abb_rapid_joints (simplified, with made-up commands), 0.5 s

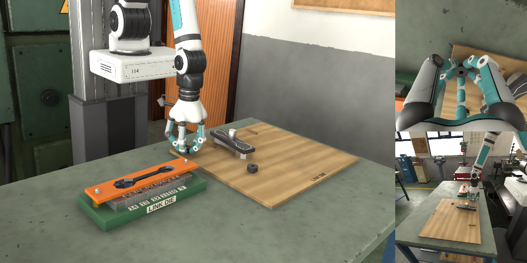R joints 7 27 133 1 20 -57, 431 -45 28, 0 0 -100, 64 76 0, 24, tips 0 -21 145, 19 -7 145, 12 16 146, -11 16 146, -18 -6 146. Torso joints 742. Base. Camera 1150 -684 457, -68 64 -36, 67 74 6
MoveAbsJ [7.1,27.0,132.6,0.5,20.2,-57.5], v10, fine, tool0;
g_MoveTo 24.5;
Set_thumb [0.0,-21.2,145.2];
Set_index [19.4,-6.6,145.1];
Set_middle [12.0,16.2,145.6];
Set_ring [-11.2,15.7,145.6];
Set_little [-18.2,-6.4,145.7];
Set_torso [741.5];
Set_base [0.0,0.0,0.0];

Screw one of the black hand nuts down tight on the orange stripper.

MoveAbsJ [8.0,20.9,132.9,0.3,26.0,-58.7], v100, fine, tool0;
g_MoveTo 9.2;
Set_thumb [0.0,-16.0,143.3];
Set_index [12.3,-4.4,141.3];
Set_middle [6.9,9.2,141.4];
Set_ring [-7.1,8.7,141.6];
Set_little [-10.0,-2.4,141.9];
Set_base [-0.2,0.1,0.0];
